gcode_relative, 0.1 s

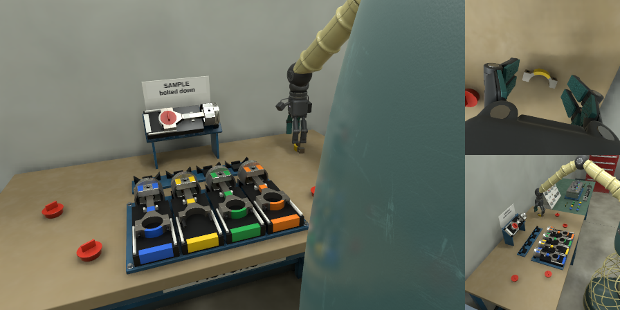R 833 -554 58, 1 0 -100, 86 -51 1, 88. Base. Camera 61 227 473, 77 -49 -41, -55 -83 -4

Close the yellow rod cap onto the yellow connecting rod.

G91 G1 X0.2 Y0.1 Z-5.9
